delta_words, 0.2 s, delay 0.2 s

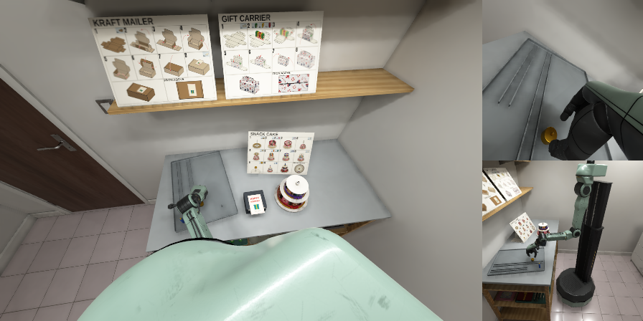R -246 894 403, 0 100 0, 4 0 100, 25, tips 19 25 149, 20 87 150, 8 52 90, -13 49 80. Base. Head -43 52. Camera 1761, 0 79 62, 100 0 0

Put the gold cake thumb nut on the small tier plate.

R down 36 away 1 tipleft 1 open 1t500500500i500500500m500500500r500500500 B500500500
